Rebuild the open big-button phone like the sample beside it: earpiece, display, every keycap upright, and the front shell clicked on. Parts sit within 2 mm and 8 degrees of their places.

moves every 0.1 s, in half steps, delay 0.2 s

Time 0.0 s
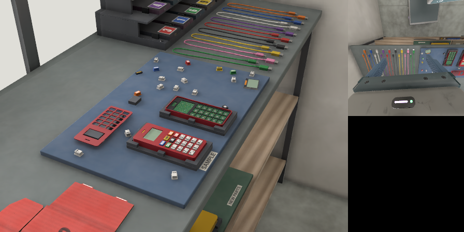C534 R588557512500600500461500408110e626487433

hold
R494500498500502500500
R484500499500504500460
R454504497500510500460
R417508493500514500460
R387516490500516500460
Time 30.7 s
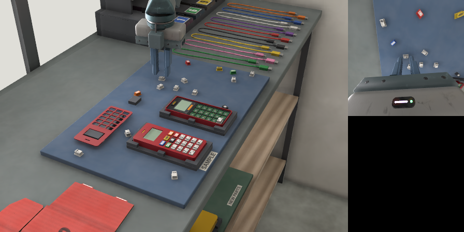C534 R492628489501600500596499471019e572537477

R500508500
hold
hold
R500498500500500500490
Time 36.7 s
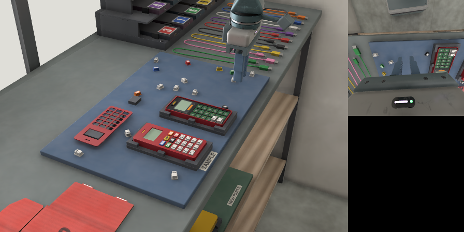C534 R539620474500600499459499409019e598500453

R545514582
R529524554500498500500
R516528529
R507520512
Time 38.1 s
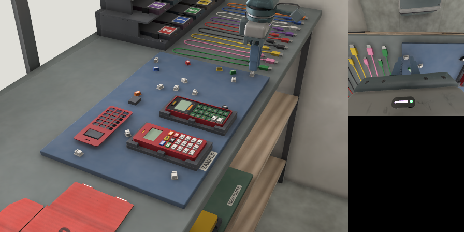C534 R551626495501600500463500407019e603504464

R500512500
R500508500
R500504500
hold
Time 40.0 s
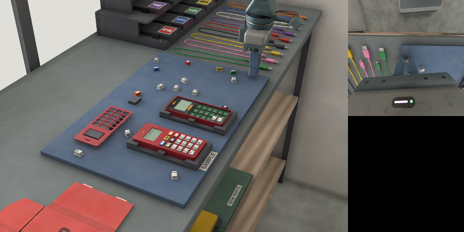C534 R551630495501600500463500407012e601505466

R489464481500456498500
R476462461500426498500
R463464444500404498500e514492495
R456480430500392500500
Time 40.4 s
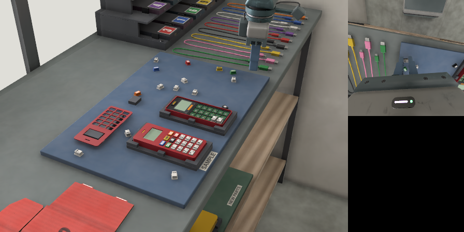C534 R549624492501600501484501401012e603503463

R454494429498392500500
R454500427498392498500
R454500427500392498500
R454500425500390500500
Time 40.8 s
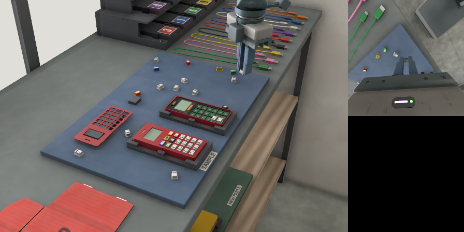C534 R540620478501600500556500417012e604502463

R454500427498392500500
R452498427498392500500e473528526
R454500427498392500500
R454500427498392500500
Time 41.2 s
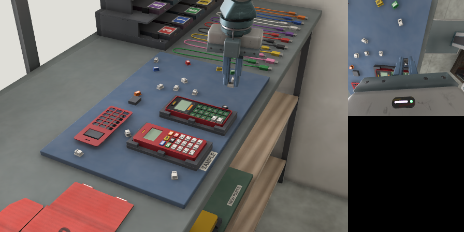C534 R530620463501600501598499480012e599506465

R454500429500392500500
R458504434500392500500
R465510444498398500500
R476514463498422500500
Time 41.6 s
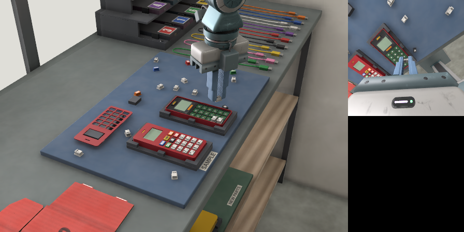C534 R521620448501600501584499555012e592513470

R487518481500450500500
R496514492500476500500
R500510498
hold
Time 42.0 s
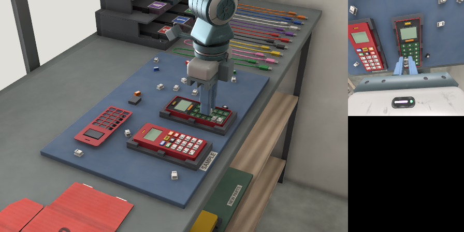C534 R516623442501600501547499588012e585520473

hold
hold
R500500500
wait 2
R500504500
R500508498
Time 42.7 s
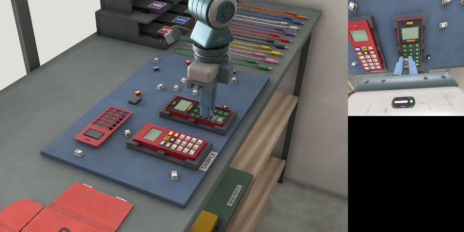C534 R516624441501600500546499589012e584520473

R500510498
R500508500
R500506500
R500504500500500500510e498506506
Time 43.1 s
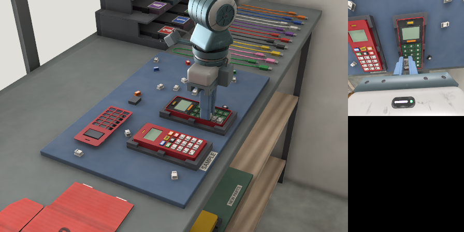C534 R516626441501600500547499589012e584521473

R500502500500500500507e500506506
hold
hold
hold
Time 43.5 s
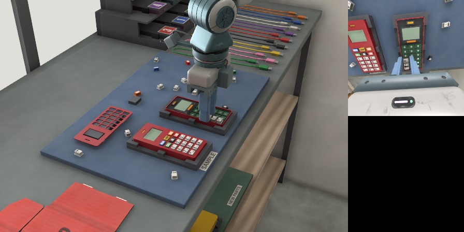C534 R516626441501600500546499589019e583522474

hold
R500490500
R500480496502498502500
R495470486502492502500
R486470469500484500500
R470478434500472500500
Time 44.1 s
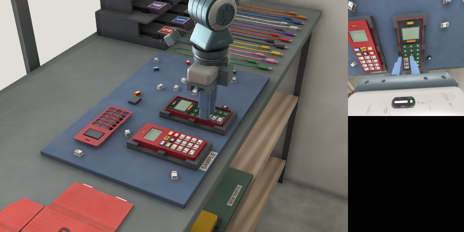C534 R516624441501600501546499589019e584521473

R458492400500464500500
R449498377500460500500
R447502375500460498500e419538449
R451508387500462500500e423544448
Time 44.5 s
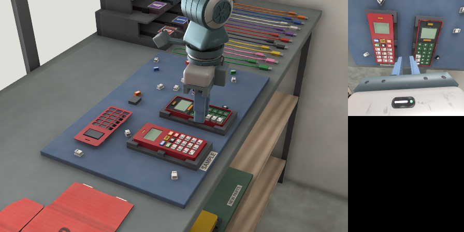C534 R511620429500600501530499595019e578521468

R460514402498464500500
R472522435498472500500
R484526465500482500500
R493522488
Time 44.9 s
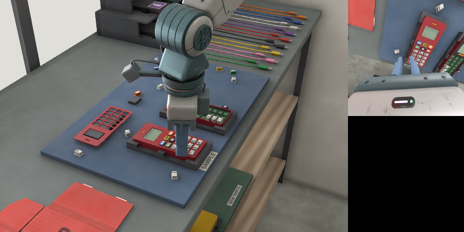C534 R501622405501600501503499600019e562530458

R500512496
hold
hold
hold
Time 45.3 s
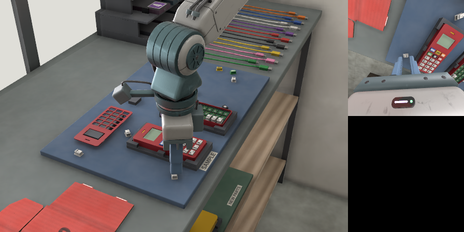C534 R499626401501600501495499600019e558533455

R500500500
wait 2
R500510500
R500518500
R500520500
R500516500
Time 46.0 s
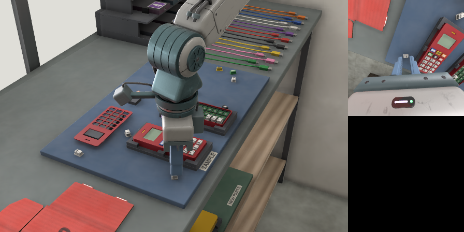C534 R499627401501600501495499600019e558534455

R500512500
R500508500
hold
hold
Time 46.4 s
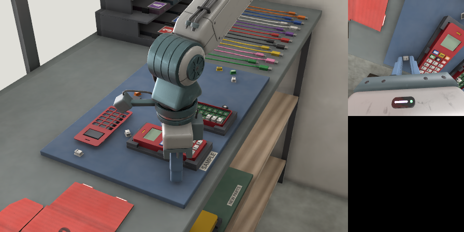C534 R499630401501600501495499600019e557535455

R500500502500500500490
hold
hold
R500500500500500500495
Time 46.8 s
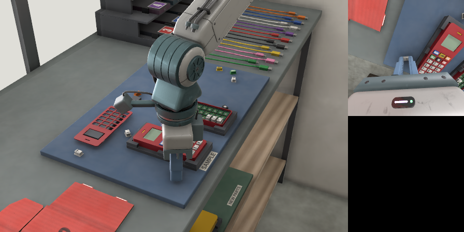C534 R499631401501600501495499600012e557535455

hold
R500500500500500500504
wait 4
R502490500498500500500
R502478500498504500500
R502468506498522502500
R503462512500548500500
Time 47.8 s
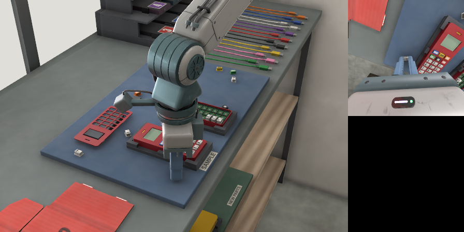C534 R499630401501600501495499600012e557535455

R509460526500580500500e530458500
R514464539500602500500
R519480549500614500500
R519492549500616498500
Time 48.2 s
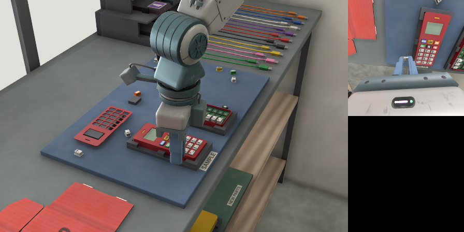C534 R500622404500600500536500593012e561529455

R517500549500618498500
R517500551500618500500
R517500551500618500500
R519500551500616500500e527468488
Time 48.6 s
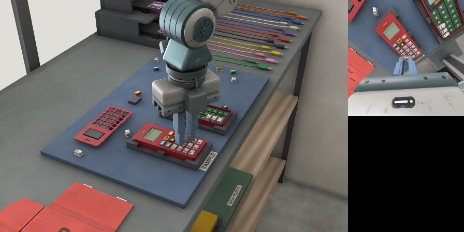C534 R504620415501600500593499537012e569519453

R517500549500616500500
R517500551500618500500
R517500549500618500500
R517500549500616500500
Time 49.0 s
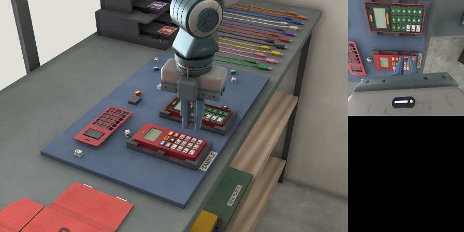C534 R507620425500600500590500456012e575512450

R519500549500616500500
R517500549500616500500
R515504545498616500500
R512510539498610500500e503494490
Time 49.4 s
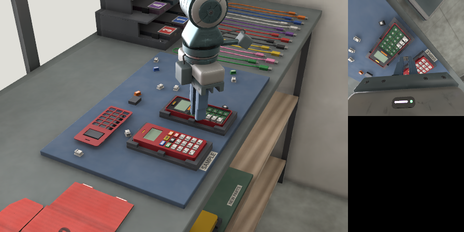C534 R511620435500600500527500404012e579507445

R509514526500584498500
R507516514500554498500
R502514504500526500500
R500510502
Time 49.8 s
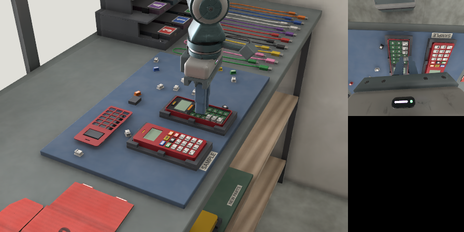C534 R513622442501600500460500408012e580505443

hold
hold
hold
hold
hold
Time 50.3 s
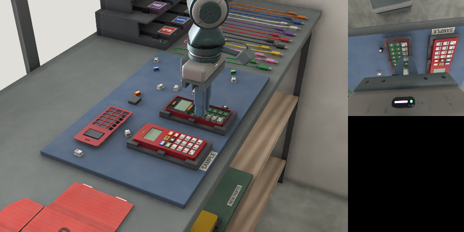C534 R514624443500600500454500411012e578506442

R502504500
R502508502500502500500
R502510502
R500508500
hold
R500504500500500500510
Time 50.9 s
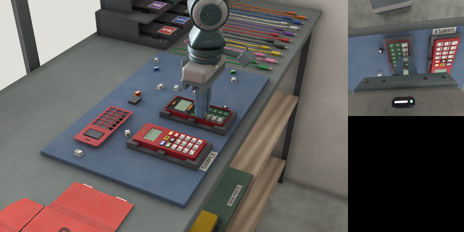C534 R514625443500600500453500412012e578506442

R500502500500500500507
hold
hold
hold
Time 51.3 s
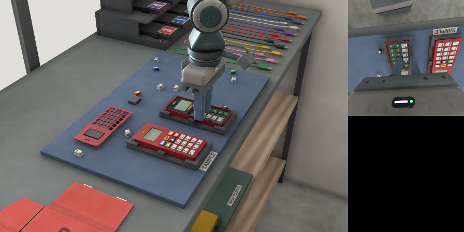C534 R514626443500600500453500412019e577506442

hold
R500490502
R502480502
R505470512500508500500
R511468525500518500500
R523478557500532500500
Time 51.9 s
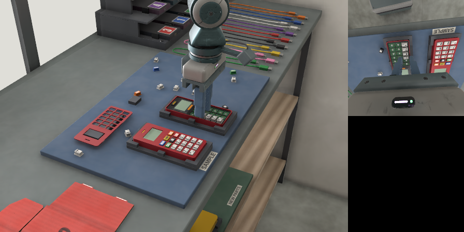C534 R514624443500600500453500412019e579505442

R537492584500540500500
R544500604500544500500
R544500608500544500500
R544500608500544500500
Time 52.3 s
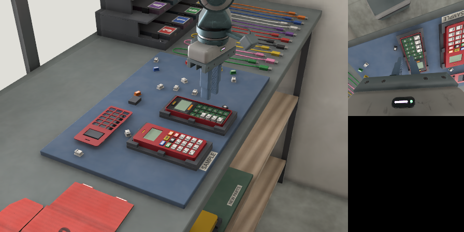C534 R519620456500600500434500425019e584503443

R544500608500546500500
R546500608500546500500
R544502606500544500500e518508537
R540506596500542500500e512512537
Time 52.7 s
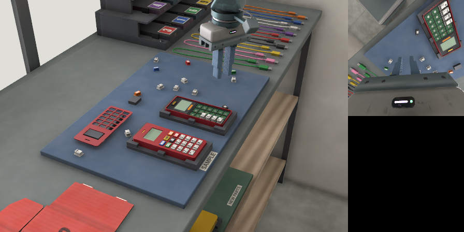C534 R529620478500600500413500450019e588502449

R535514582500542498500e504514534
R523522555502532498500
R514528529502520500500
R505522510
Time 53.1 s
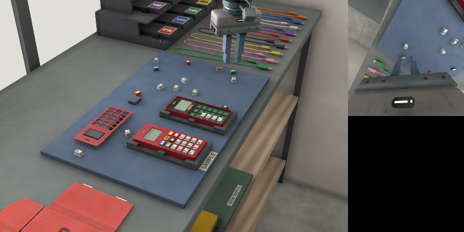C534 R537622496501600500402501478019e591504457

R502512502500504500500
R500504500
hold
hold
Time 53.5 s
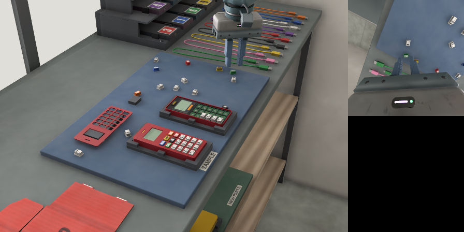C534 R538626499501600500401501484019e589507459

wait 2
R500510500
R500518500
R500520500
R498516500
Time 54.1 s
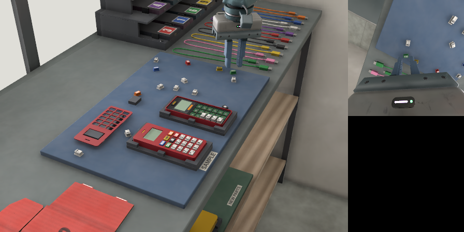C534 R538627499501600500401501484019e589507460

R500512498
R500508500
hold
hold
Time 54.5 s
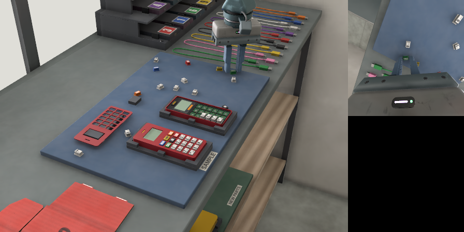C534 R538630498501600500401501484019e587509461

R500500500500500500490
hold
R500500500500500500495
hold
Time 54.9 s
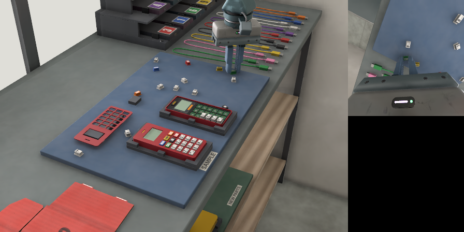C534 R538630499501600500401501484012e587509461

hold
R500500500500500500504
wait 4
R500490500
R498480498
R495468488500492500500
R488464473500482500500
R473462443500468500500
